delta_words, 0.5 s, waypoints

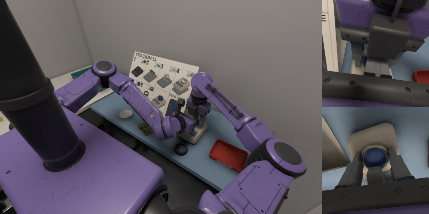R 153 494 522, 0 100 0, 70 0 -72, 50. L 148 460 518, 67 33 66, 70 0 -72, 0. Base. Camera 1348, -1 61 79, 100 2 0

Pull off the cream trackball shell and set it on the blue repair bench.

R up 14 tipaway 0 close 11 L left 1 down 3 tipaway 0 open 1 B500500500
